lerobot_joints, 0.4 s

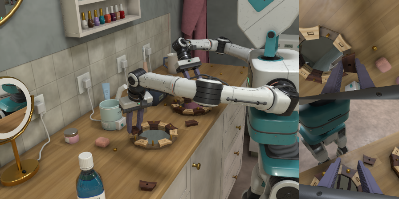R joints 96 49 -84 97 -45 93 -77, 371 -129 134, -42 49 -76, 76 64 0, 47. L joints 109 32 -110 68 -67 72 -18, 620 197 79, 18 -20 -96, 75 66 0, 33. Torso joints 395. Base. Camera 276 1338 715, 21 -90 -39, -98 -21 -5
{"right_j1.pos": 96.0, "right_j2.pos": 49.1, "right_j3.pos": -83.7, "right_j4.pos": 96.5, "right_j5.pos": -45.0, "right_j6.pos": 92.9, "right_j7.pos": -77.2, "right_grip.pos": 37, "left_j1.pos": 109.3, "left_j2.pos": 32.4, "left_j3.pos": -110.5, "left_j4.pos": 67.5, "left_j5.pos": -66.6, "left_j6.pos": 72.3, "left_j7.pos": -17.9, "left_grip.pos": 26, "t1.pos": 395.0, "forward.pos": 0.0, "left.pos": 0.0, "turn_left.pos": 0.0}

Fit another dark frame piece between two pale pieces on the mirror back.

{"right_j1.pos": 96.0, "right_j2.pos": 49.1, "right_j3.pos": -83.7, "right_j4.pos": 96.5, "right_j5.pos": -45.0, "right_j6.pos": 92.9, "right_j7.pos": -77.2, "right_grip.pos": 37, "left_j1.pos": 107.9, "left_j2.pos": 32.6, "left_j3.pos": -110.5, "left_j4.pos": 68.8, "left_j5.pos": -67.2, "left_j6.pos": 70.4, "left_j7.pos": -18.0, "left_grip.pos": 20, "t1.pos": 395.1, "forward.pos": 0.0, "left.pos": 0.0, "turn_left.pos": 0.0}
